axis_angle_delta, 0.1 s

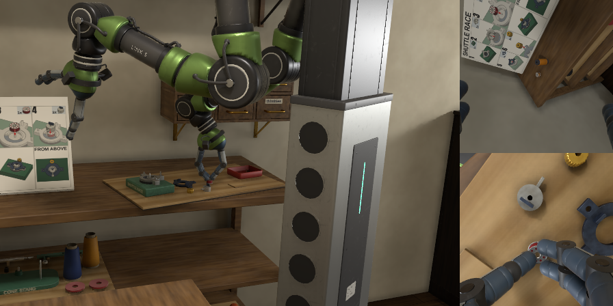R 429 -247 43, 0 0 -100, 87 50 0, 1, tips 0 -9 145, 12 9 147, -12 10 146. L 451 300 310, 77 0 -64, -64 0 -77, 126, tips 0 75 145, 12 -74 147, -12 -74 147. Base. Camera -605 1053 512, 58 -78 -23, -80 -60 5

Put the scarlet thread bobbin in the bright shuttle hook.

right position: 1.3 2.2 2.5; rotation: 0.14 -0.38 -0.92 13.5; gripper: 0.1; thumb: 0.0 0.9 -0.4; index: 0.0 -0.7 -0.3; middle: 0.0 -0.6 -0.3
left position: 0.0 0.0 0.0; index: 0.0 0.0 0.0; middle: 0.0 0.0 0.0
base: 0.0 0.0 0.0
